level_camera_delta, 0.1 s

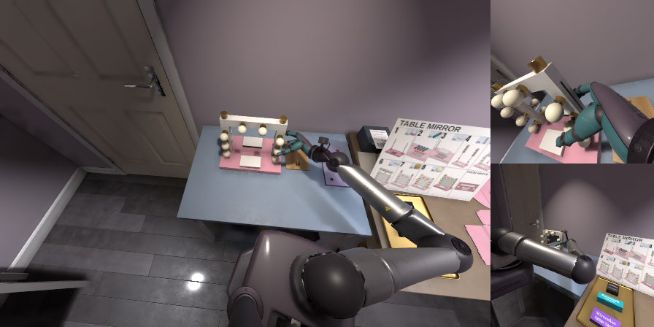R 150 609 480, -92 39 11, 12 0 99, 92, tips 15 -7 124, 24 101 126, 7 101 125, -10 41 64, -22 40 59. Base. Camera 745, 0 85 53, 100 0 0

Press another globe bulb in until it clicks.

R501522500500500498494t500505500i500496500m499495500r500499502l501499501 B500500500
